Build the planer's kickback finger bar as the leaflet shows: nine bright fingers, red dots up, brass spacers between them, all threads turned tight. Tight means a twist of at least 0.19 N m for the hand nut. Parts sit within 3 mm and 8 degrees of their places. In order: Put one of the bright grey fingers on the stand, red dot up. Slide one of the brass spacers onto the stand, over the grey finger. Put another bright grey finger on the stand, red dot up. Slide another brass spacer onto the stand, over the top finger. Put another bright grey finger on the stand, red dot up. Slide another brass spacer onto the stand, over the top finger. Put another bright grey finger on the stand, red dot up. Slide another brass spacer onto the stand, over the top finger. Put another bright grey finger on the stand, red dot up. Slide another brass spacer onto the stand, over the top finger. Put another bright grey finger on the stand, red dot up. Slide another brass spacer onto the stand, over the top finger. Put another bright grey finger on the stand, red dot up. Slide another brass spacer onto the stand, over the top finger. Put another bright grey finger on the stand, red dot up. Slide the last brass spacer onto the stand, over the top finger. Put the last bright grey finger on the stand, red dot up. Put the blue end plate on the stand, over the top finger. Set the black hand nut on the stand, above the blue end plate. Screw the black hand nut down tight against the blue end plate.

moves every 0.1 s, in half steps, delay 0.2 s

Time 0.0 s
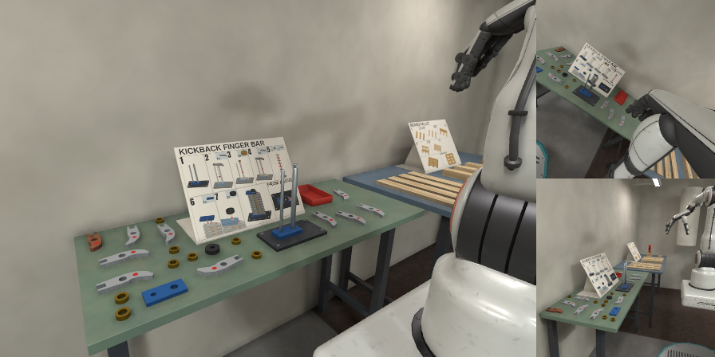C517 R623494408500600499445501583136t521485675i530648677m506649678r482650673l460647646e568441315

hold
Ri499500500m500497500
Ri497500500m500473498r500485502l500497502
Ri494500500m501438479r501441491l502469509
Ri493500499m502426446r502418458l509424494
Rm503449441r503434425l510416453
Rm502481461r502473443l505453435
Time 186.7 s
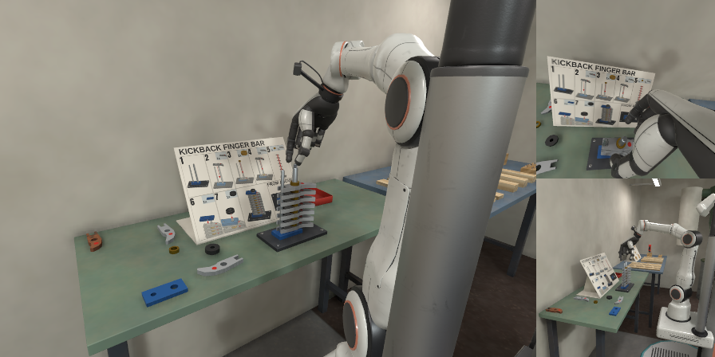C517 R520545453475594478481518597050t523518675i521616678m509562604r486557592l470556583e552500336

R391520459500522494500t498498501l501500501
R391520459502522494500t498498500
R389520459500524494500
R387522460500524494500
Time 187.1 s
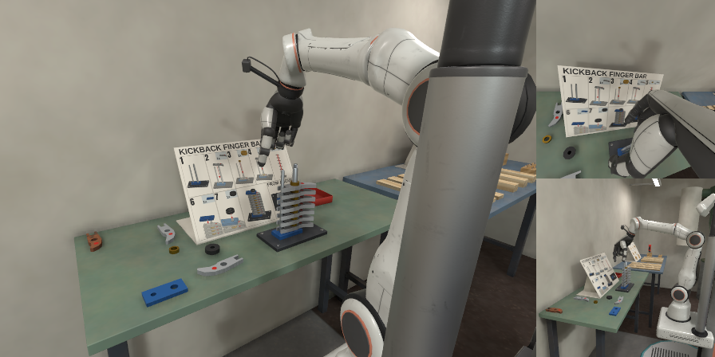C517 R496546445478596483499518598052t522516677i521617679m509562605r486557594l470555584e557501331

R381524458498524493500
R382524456498524493500
R379526458495526494500
R375528458495526494500
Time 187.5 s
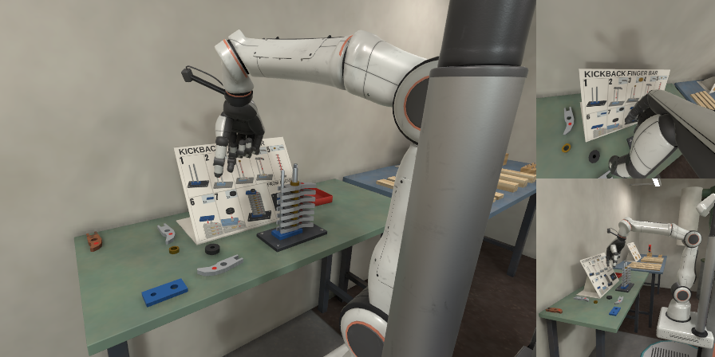C517 R471551436482598488519516597053t521515676i521617679m509562605r486557594l470555585e557500338

R379532464495526494500
R379536466494526494500
R389542480492526493500
R400548491494526494500
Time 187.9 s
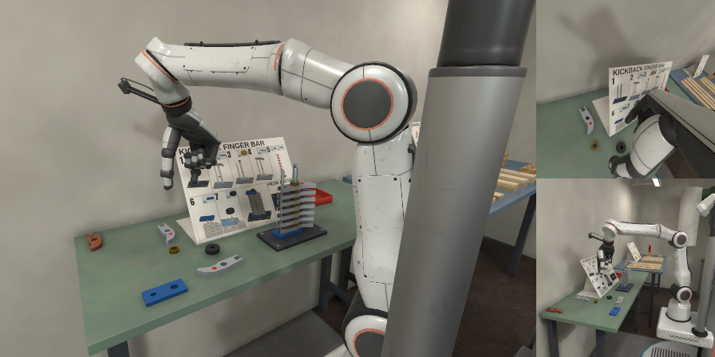C517 R445557427485598491540515591053t521515676i521617679m509562605r486557594l470555585e539501351

R417558511494524494500
R444572543493520496500
R469590566494518498500
R487598561496514501500
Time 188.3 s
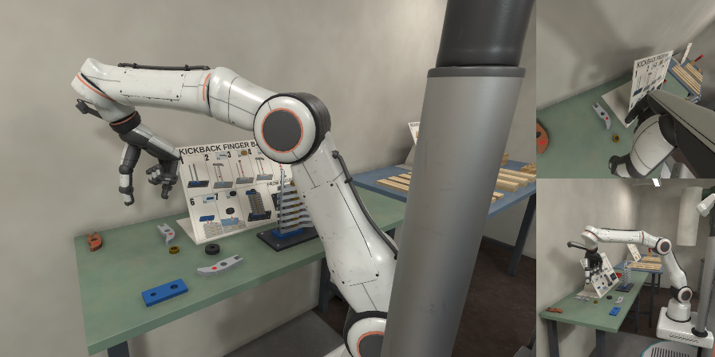C517 R424568427490599490557514581053t521515676i521617679m509562605r486557594l470555585e512511361

R497592543496508501500
R503568524497504501500
R505544510
R505518504
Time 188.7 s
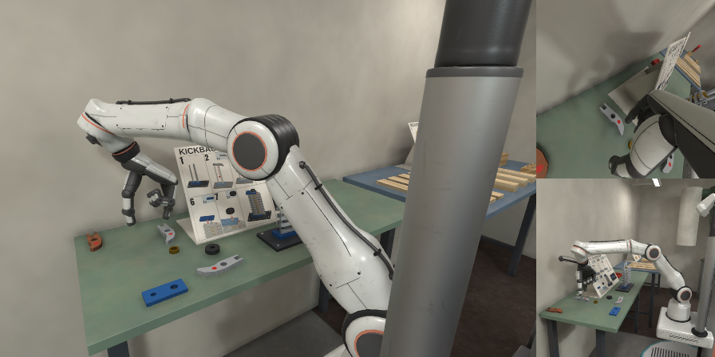C517 R420588437491599488565515575053t521515676i521617679m509562605r486557594l470555585e501520369

hold
hold
hold
hold
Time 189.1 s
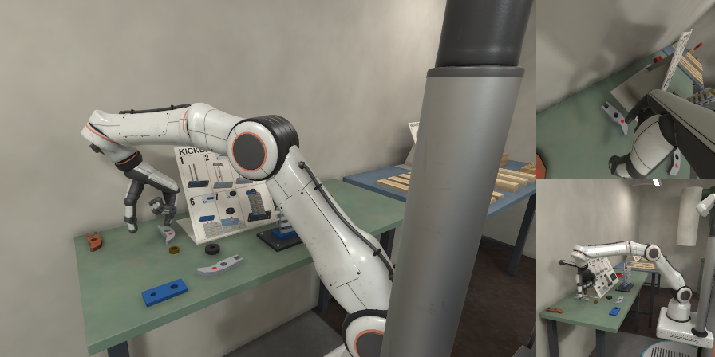C517 R420592438490599488565516575053t521515676i521617679m509562605r486557594l470555585e501521370

hold
R504498501
R506496502
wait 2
R503500499
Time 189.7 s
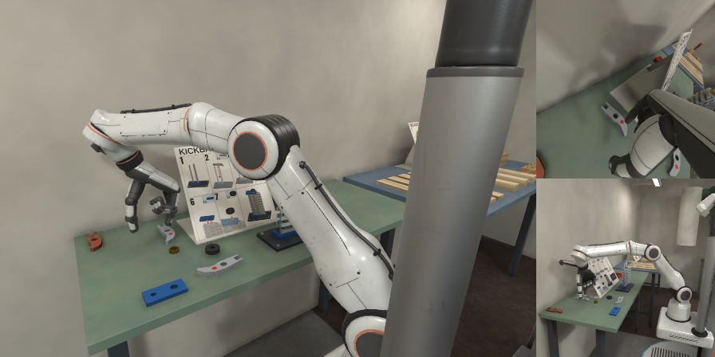C517 R421592438490599488565516575053t521515676i521617679m509562605r486557594l470555585e501521370

hold
R496510513
R488524530
R487534534
